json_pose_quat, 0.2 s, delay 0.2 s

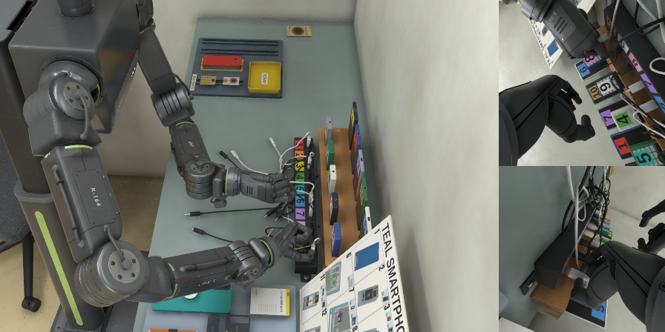R 556 -185 56, 93 6 -37, -4 100 6, 4, tips 15 27 90, 15 49 92, 5 37 55, -8 35 49, -18 34 45. L 491 -74 139, 79 60 -14, -62 77 -17, 13, tips 14 -22 90, 14 -57 91, 5 -36 62, -8 -34 56, -18 -33 50. Base. Camera 492 -991 1109, -7 70 -71, 99 11 0
{"right": {"position": [0.556, -0.185, 0.056], "rotation": [0.560, -0.002, 0.827, 0.036], "gripper": 0.004, "thumb": [0.015, 0.027, 0.090], "index": [0.015, 0.049, 0.092], "middle": [0.005, 0.037, 0.055], "ring": [-0.008, 0.035, 0.049], "little": [-0.018, 0.034, 0.045]}, "left": {"position": [0.491, -0.074, 0.139], "rotation": [0.638, -0.304, 0.690, 0.156], "gripper": 0.013, "thumb": [0.014, -0.022, 0.090], "index": [0.014, -0.057, 0.091], "middle": [0.005, -0.036, 0.062], "ring": [-0.008, -0.034, 0.056], "little": [-0.018, -0.033, 0.050]}, "base": [0.000, 0.000, 0.000]}

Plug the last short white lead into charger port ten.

{"right": {"position": [0.556, -0.185, 0.053], "rotation": [0.560, -0.002, 0.828, 0.036], "gripper": 0.000, "thumb": [0.016, 0.031, 0.089], "index": [0.016, 0.045, 0.090], "ring": [-0.009, 0.035, 0.049]}, "left": {"thumb": [0.014, -0.021, 0.090], "index": [0.015, -0.058, 0.091], "middle": [0.005, -0.037, 0.062], "ring": [-0.009, -0.034, 0.056], "little": [-0.017, -0.033, 0.050]}}
